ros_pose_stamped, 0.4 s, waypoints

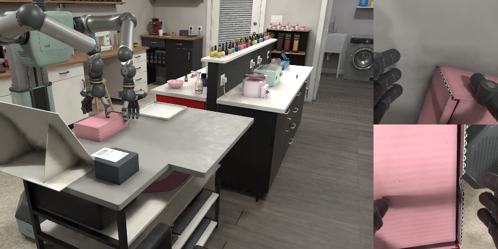R 474 -102 90, -8 0 -100, -100 -3 8, 104, tips 0 -64 144, 23 58 147, 0 57 146, -23 57 147. L 585 10 48, 8 -16 -98, 23 -96 17, 79, tips 0 49 144, 23 -47 147, 0 -47 147, -23 -47 147. Base. Camera 1508 -1204 588, -41 84 -36, 90 44 1
right_pose: {position: {x: 0.4739, y: -0.1022, z: 0.0899}, orientation: {x: 0.717, y: -0.696, z: -0.029, w: 0.029}}
right_gripper: {position: 0.1042}
right_thumb: {thumb_x: 0.0000, thumb_y: -0.0645, thumb_z: 0.1437}
right_index: {index_x: 0.0230, index_y: 0.0579, index_z: 0.1470}
right_middle: {middle_x: 0.0000, middle_y: 0.0575, middle_z: 0.1464}
right_ring: {ring_x: -0.0230, ring_y: 0.0574, ring_z: 0.1469}
left_pose: {position: {x: 0.5848, y: 0.0097, z: 0.0476}, orientation: {x: 0.989, y: 0.121, z: 0.029, w: 0.083}}
left_gripper: {position: 0.0788}
left_thumb: {thumb_x: 0.0000, thumb_y: 0.0491, thumb_z: 0.1444}
left_index: {index_x: 0.0230, index_y: -0.0474, index_z: 0.1466}
left_middle: {middle_x: 0.0000, middle_y: -0.0474, middle_z: 0.1465}
left_ring: {ring_x: -0.0230, ring_y: -0.0469, ring_z: 0.1468}
base: {forward: 0.0000, left: 0.0000, turn_left: 0.000}

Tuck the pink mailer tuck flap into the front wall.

right_pose: {position: {x: 0.4681, y: -0.1027, z: 0.0870}, orientation: {x: 0.717, y: -0.695, z: -0.036, w: 0.036}}
right_gripper: {position: 0.0865}
right_thumb: {thumb_x: 0.0000, thumb_y: -0.0545, thumb_z: 0.1460}
right_index: {index_x: 0.0230, index_y: 0.0587, index_z: 0.1468}
right_middle: {middle_x: 0.0000, middle_y: 0.0578, middle_z: 0.1464}
right_ring: {ring_x: -0.0230, ring_y: 0.0580, ring_z: 0.1471}
left_pose: {position: {x: 0.5889, y: 0.0103, z: 0.0564}, orientation: {x: 0.989, y: 0.120, z: 0.029, w: 0.083}}
left_gripper: {position: 0.0784}
left_thumb: {thumb_x: 0.0000, thumb_y: 0.0491, thumb_z: 0.1454}
left_index: {index_x: 0.0230, index_y: -0.0480, index_z: 0.1466}
left_middle: {middle_x: 0.0000, middle_y: -0.0480, middle_z: 0.1465}
left_ring: {ring_x: -0.0230, ring_y: -0.0473, ring_z: 0.1468}
base: {forward: 0.0001, left: 0.0002, turn_left: 0.000}
